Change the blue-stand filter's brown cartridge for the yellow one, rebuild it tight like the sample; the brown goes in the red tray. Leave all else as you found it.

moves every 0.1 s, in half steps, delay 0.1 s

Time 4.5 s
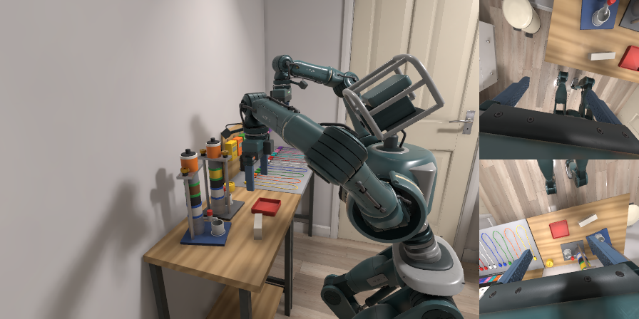C518 R538553513500600500462500408110e606521535 L507577428499600501539500592110e539539362

hold
R500498500 L500496500
R500490500e500490500 L500490500e500490500
R500478500e500478500 L500480500e500478500
R500468500e500466500 L500468500e500466500
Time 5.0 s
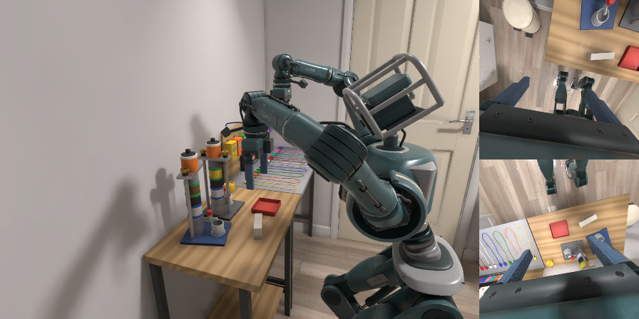C518 R538551513501600500462500408110e606520535 L507575428499600501539499592110e539538362

R500460500e500460500 L500460500e500460500
R500452500e498456498 L500450500e500456502
R500446500e497456496 L500446500e500454502
R500450500e498456498 L500452500e500456502
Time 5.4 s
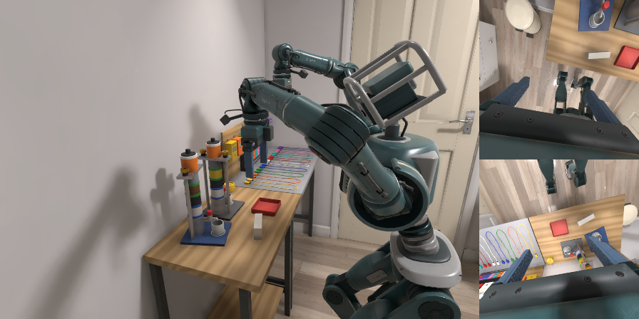C518 R538542513500600500462500408110e606512534 L507566428499600501539499592110e539530362

R500458500e500458500 L500458500e500458500
R500460500e500458500 L500460500e500458500
R500458500e500458500 L500458500e500458500
R500458500e500458500 L500460500e500458500
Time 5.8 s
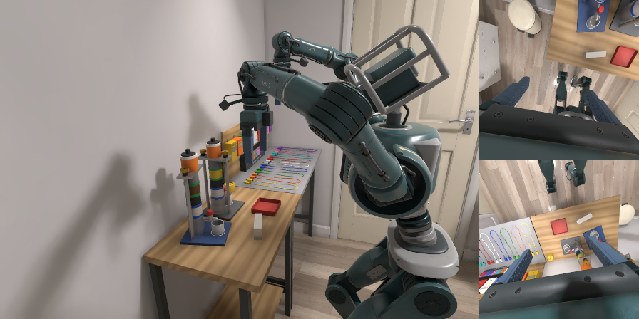C518 R538533513501600500462500408110e606503534 L507557428499600501539500592110e539521362

R500458500e500458500 L500458500e500458500
R500460500e500458502 L500460500e500458500
R500460500e500458502 L500458500e500458500
R500458500e500458500 L500456500e500458500
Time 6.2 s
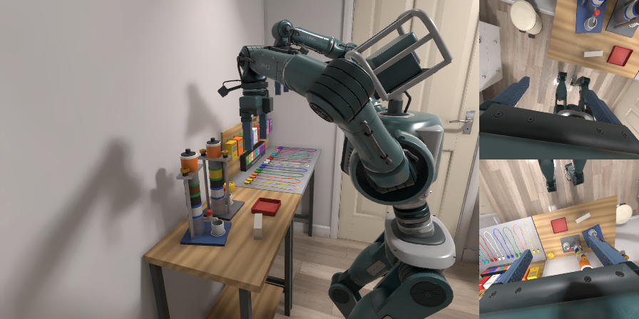C518 R538524513501600500462500408110e606494534 L507548428499600501539500592110e539512362

R500458500e500458500 L500458500e500460500
R500460500e500458500 L500460500e500460500
R500458500e500458500 L500460500e500458500
R500460500e500458500 L500460500e500458500
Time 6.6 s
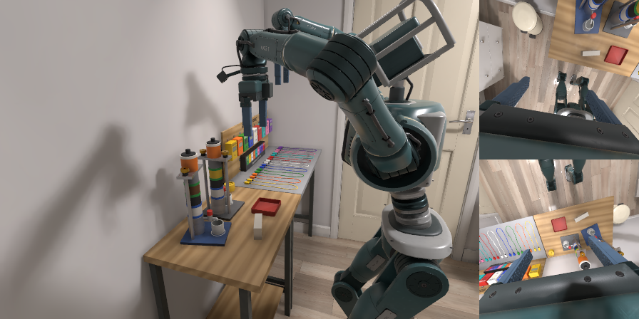C518 R538515513501600500462500408110e606485534 L507539428499600501539500592110e539503362

R500458500e500458500 L500460500e500458500
R500460500e500458500 L500460500e500458500
R500458500e500458500 L500458500e500458500
R500458500e500458500 L500456500e500458500
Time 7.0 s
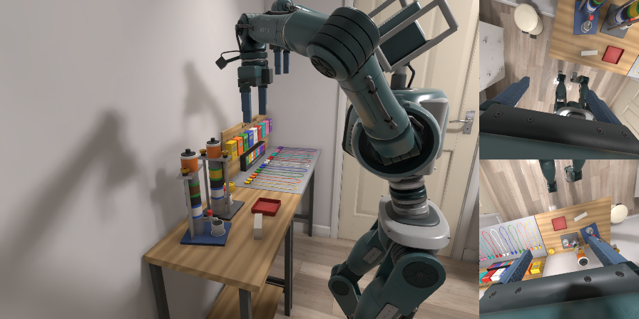C518 R538506513501600500462500408110e606476534 L507530428499600501539500592110e539494362

R500462500e500458502 L500462500e500460500
R500470500e503460504 L500470500e498462498
R500482500e503470504 L500482500e497474496
R500492500 Le500488498
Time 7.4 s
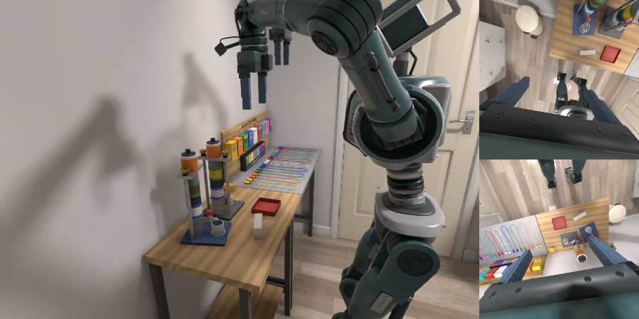C518 R538499513501600500462500408110e606467535 L507522428499600501539500592110e539485362

hold
hold
hold
hold
L500498500 E493505
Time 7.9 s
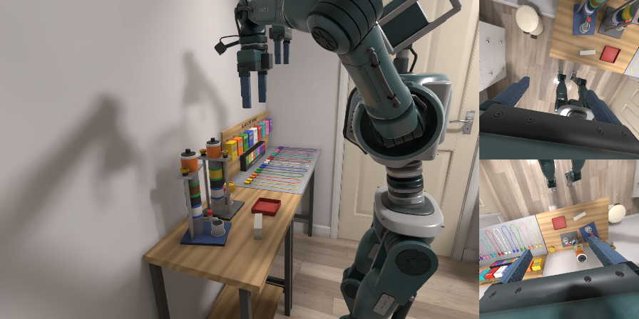C518 R538498513500600500462500408110e606466535 L507522428499600501539500592110e539484362

E475516
E456528
E451531
E464523
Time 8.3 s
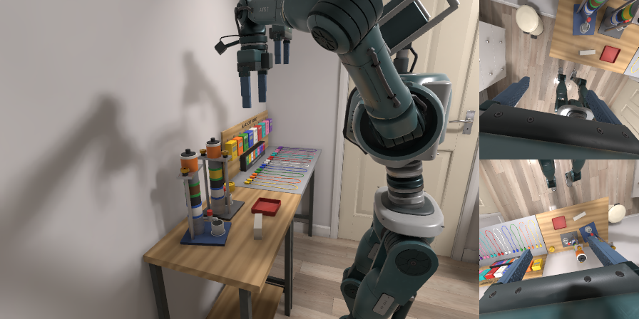C518 R538498513500600500462500408110e607466535 L507522428499600501539500592110e539484362

hold
hold
hold
hold
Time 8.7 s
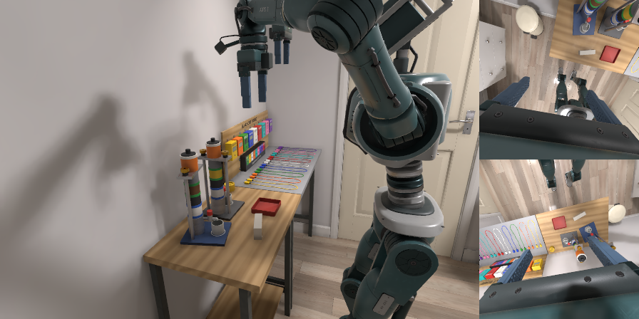C518 R538498513500600500462500408110e606466535 L507522428499600501539500592110e539484362

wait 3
Le484518498
Le471532497
Le466538497
Le468536501
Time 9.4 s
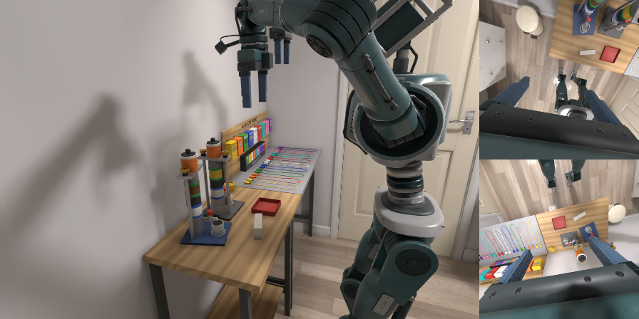C518 R538498513500600500462500408110e607466535 L508522428499600501539500592110e536487361

Le470536502
L500498500e471536503
Le472536505
Le473536507
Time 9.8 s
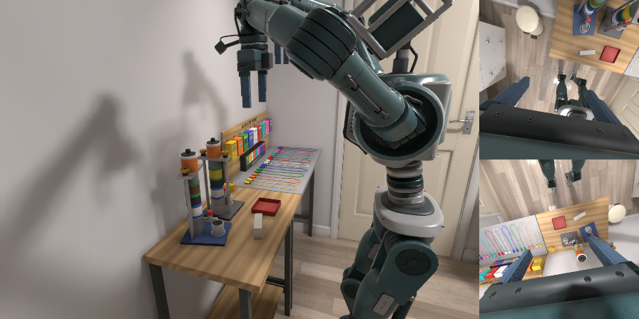C518 R538498513500600500462500408110e607466535 L508522428500600501539500592110e529495361

Le479528507
hold
hold
hold
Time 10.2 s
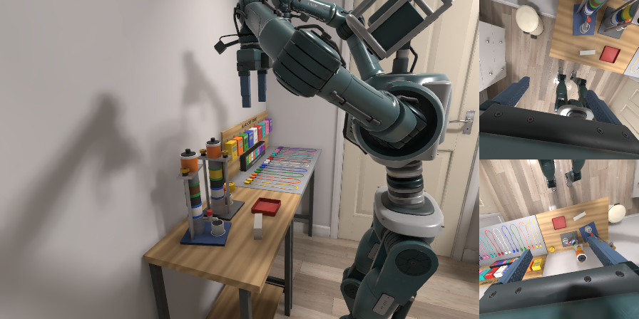C518 R538498513500600500462500408110e607466535 L507522428500600501539499592110e525500363

Re495506509
Re486516523
Re479524533
Re475528534
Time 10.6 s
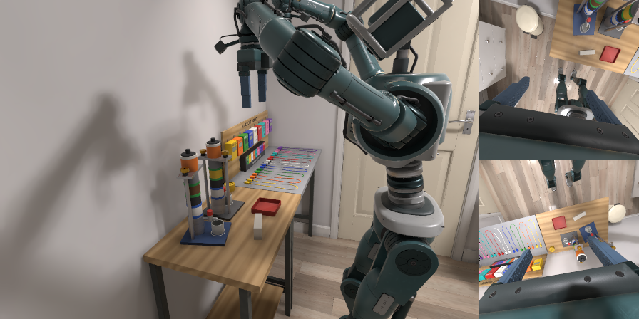C518 R538498513500600500462500408110e605467537 L507522428500600501539499592110e525500363

Re475528532
Re473530529
Re471530525
Re471530523
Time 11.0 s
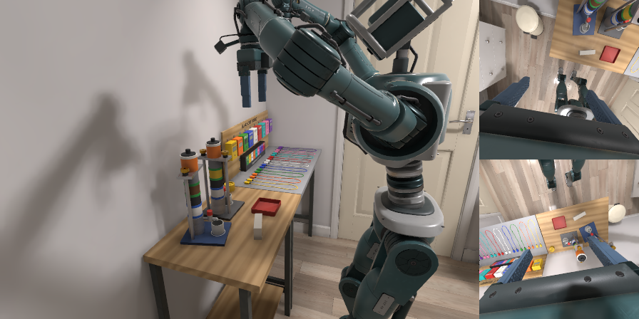C518 R538498513500600500462500408110e600473544 L507522428500600501539500592110e525500363

hold
hold
hold
R500500500
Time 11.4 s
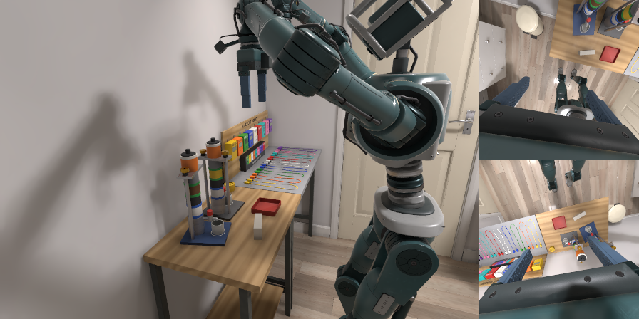C518 R538498513500600500462500408110e596477547 L507522428500600501539500592110e525500363

B508502508
B522507523
B537513539
B547517550
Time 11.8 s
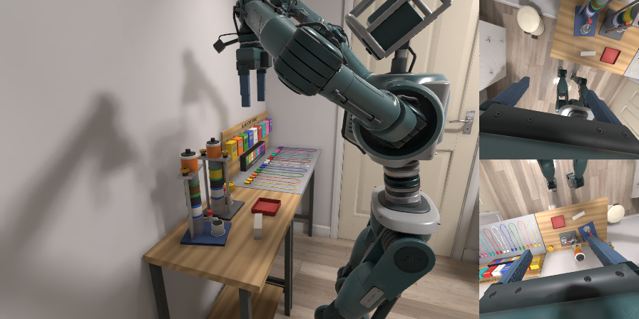C518 R534498512500600500464500407110e590477546 L506521426499600500536500593110e524500361

B550518554
B547517550
B536513539
L504498501500500502500 B521507523
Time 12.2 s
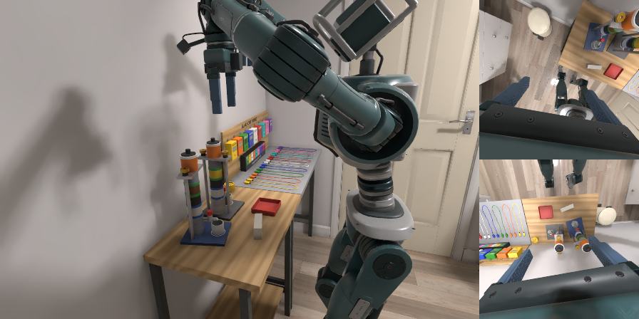C518 R502498498501600500479500402110e554477541 L487522409500600501522499598110e516500348

hold
hold
hold
hold
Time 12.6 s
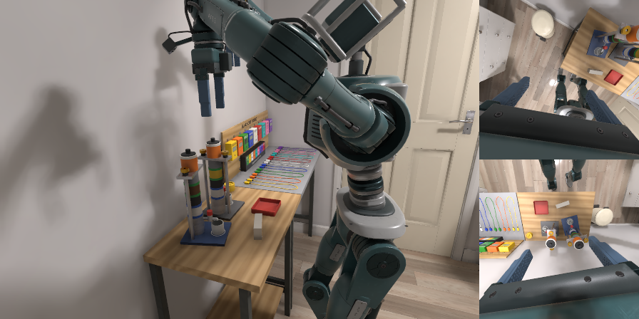C518 R495498494500600500483500401110e544477539 L483522404499600501518499598110e515500344

hold
hold
hold
R498506500500504498490 L496506503500504498460
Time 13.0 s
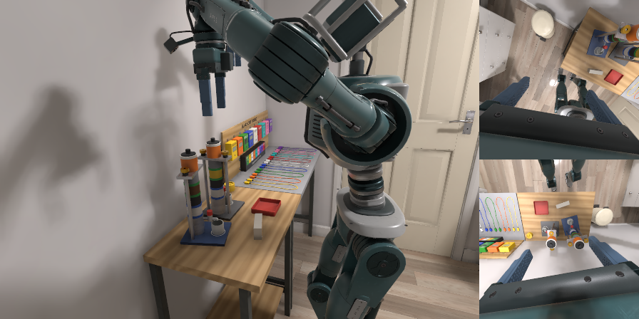C518 R495498494500600500483500402110e545477539 L483522405499600501518499598110e515500344

R489516498499510496500e501496496 L489516506498510498460e497494507
R479530494499520494500e498496490 L480530514498518498460e499488508
R474540492496528491500e488502488 L473540519500526500460e498488511
R470548491494532489500 L467548522500534500460e486502515
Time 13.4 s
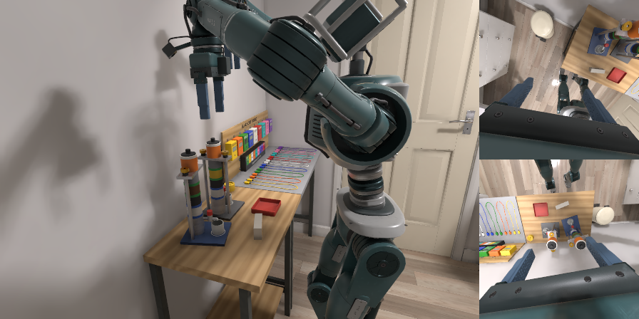C518 R493501493503600500475500403100e544476538 L481525406500600500525500597092e514499345

R466554490494534487500 L462554525500536500467e477512518
R463556488494536487500 L460558528500538500500
R463556488494538487500 L460558528502538500500
R463554488492538487500 L462556527502538500500
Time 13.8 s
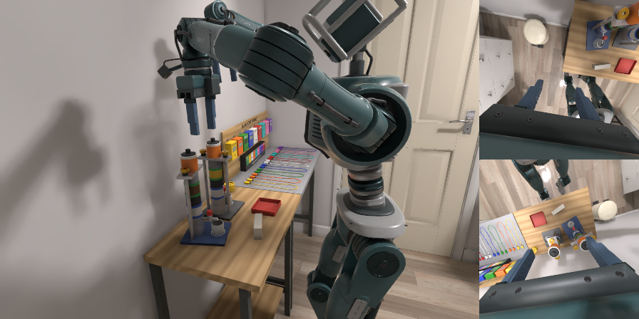C518 R486512491511599494452500412100e539480536 L473536411500600499549500587056e510501349

R463554488490536490500 L460556528500538500500
R463554488490536490500 L460556528500538500500
R463554488490536490500e478524500 L462556527500536500500
R463554486488538492500e480524502 L462556527500536502500
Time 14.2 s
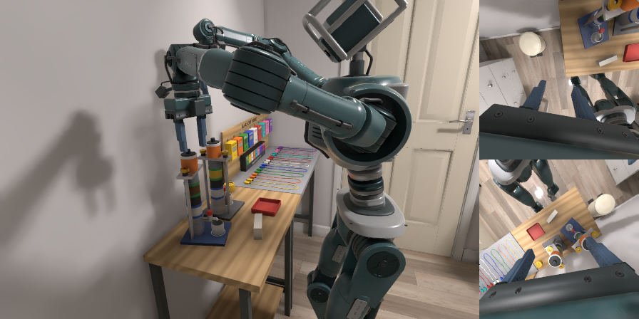C518 R479524488517597483430500428100e532486536 L465548417501600500571500570050e504506354

R463554486488538492500e479532508 L460556528502538502500
R461554489488536492500 L460556526502538500500
R459554489487536494500 L460556528500538500500
R459554487487536494500 L464552525500534502500
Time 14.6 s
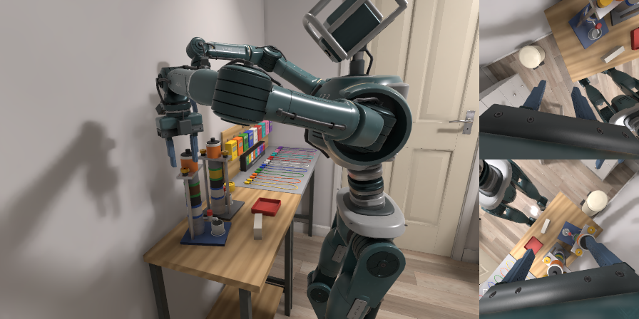C518 R471535486517594471413500450100e527493536 L457560423501600500588500548050e498512360

R461552489485536497500 L469544522500530502500
R461554487485536497500 L479532516500522500500
R459552487485536497500 L487520508500514500500
R457554487486538499500 L492508503
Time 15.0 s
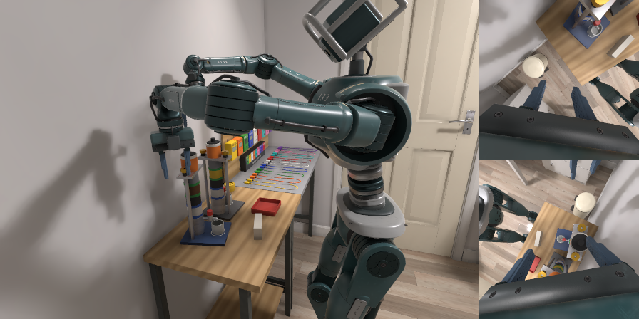C518 R462547483511590457403500475100e524500539 L450570427500600499596500528050e494517367

R457552487486538501500
R462548491486534501500
R466544492488530500500e495520507
R475532494492522501500
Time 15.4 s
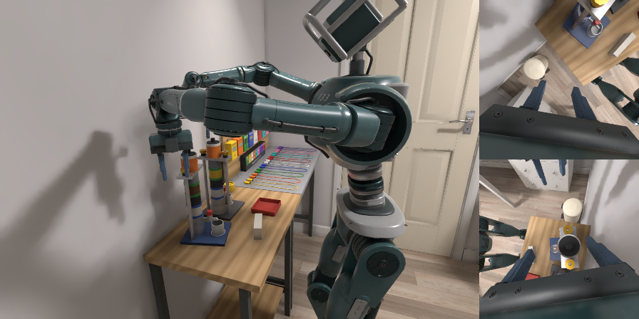C518 R453558480499585447400500502100e522506541 L449571428500600500597500525050e494518367

R485518495494512501500
R491508497496506501500 L502500500
hold
hold
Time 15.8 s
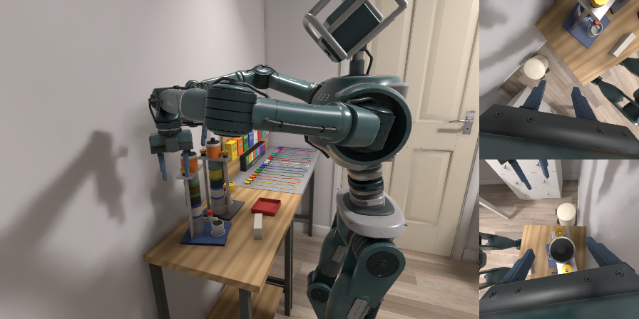C518 R450563479493582443401500513100e522509542 L449571428500600500597500525050e494518367

R500500500
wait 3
R500510500500500500485
R500522498
R500544498
R500560498
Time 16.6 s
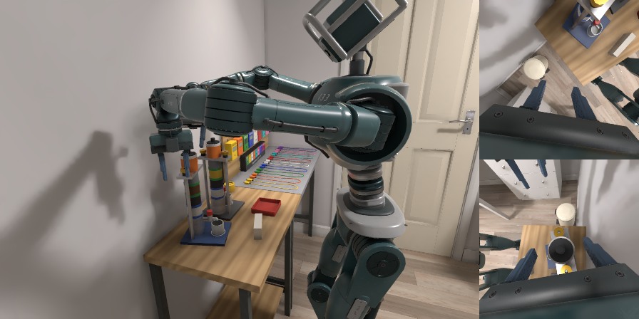C518 R449565479492582443401500513086e521510542 L449571428500600500597500525050e494518367

R500570498
R500566498
R502552500
R500532500
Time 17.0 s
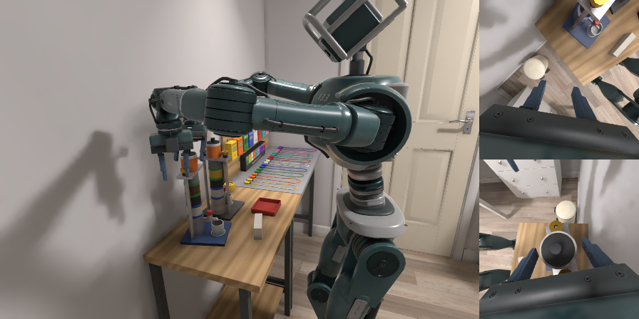C518 R449578479493582443401500513085e519516542 L449571428500600500597500525050e494518367

R500514500
hold
hold
R500500500500500500460
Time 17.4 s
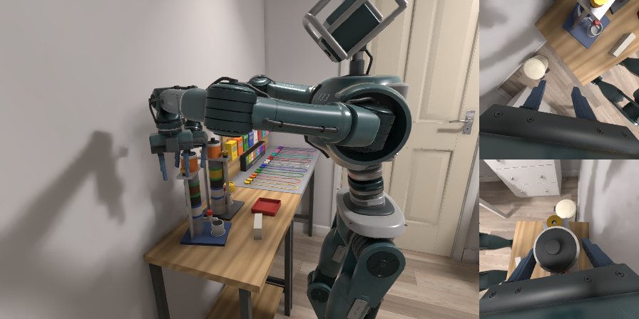C518 R449583479493582443401500513085e519519542 L449571428500600500597500525050e494518367

R500500500500500500460
R500500500500500500460
R500500500500500500468
hold
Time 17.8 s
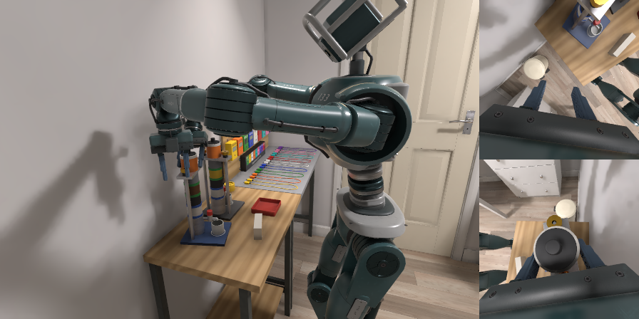C518 R449583479493582443401500513063e519519542 L449571428500600500597500525050e494518367

hold
R500498500 L500500500500508500500
R500490500e501486496 L500500500500546500500
R500480500e504482497 L500500500500586500500
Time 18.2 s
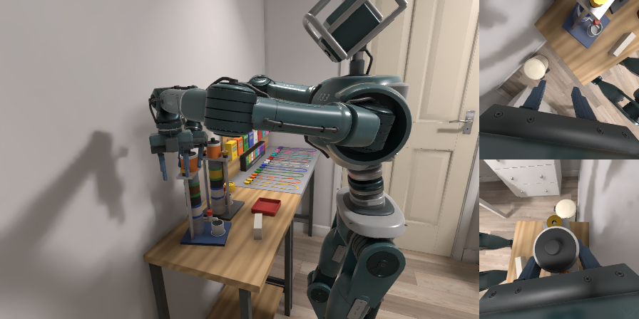C518 R449583479493582443401500513059e519519542 L449571428500600500597500523050e494518367

R500462500 L500500500502606500500
R502446502 L500500500502610500500
R509438506 L500500500500612500500e500508498
R523440512 L500500500500614500500
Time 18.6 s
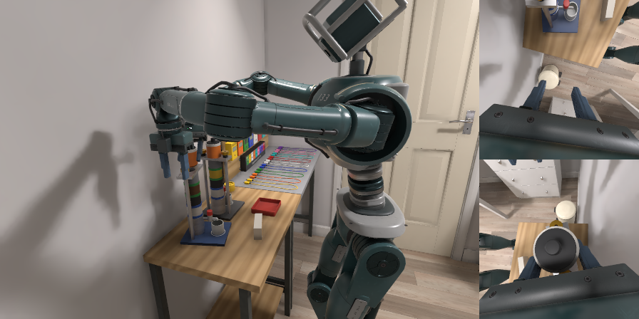C518 R449575479492582443401500513059e520514542 L449571428500600500590500455050e493520367

R545452524 L500498500500612500500e500502500
R565468535 L500500500500612500500
R586486545 L500500500500612500500
R597498551e578480573 L500500500500612500500e502504500
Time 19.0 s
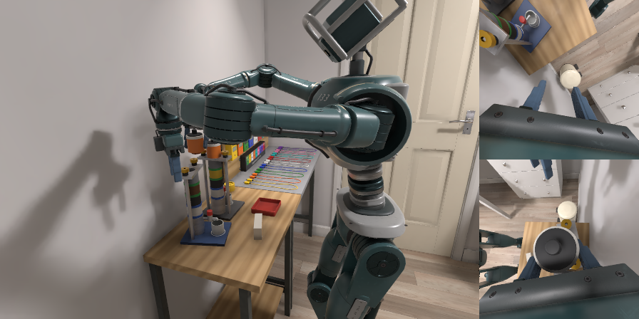C518 R458565483492582443401500513059e528507550 L449571428500600500529500404050e493521367

R601508553 L500500500502612500500
R599514553 L500500502502604500500
R598520555 L500502512500568500500
R594520560e591542565 L498502531500528500500
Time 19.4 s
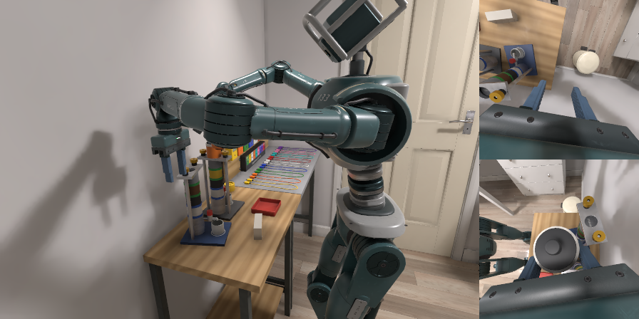C518 R479566495492582443401499513059e546505566 L449571428500600500451500413050e493523367

R590522569e597564564 L499504559500510500500
R583524576 L497506586500506500500e483492574
R576526584 L497506604500508500500
R567526589 L496506613500510502500
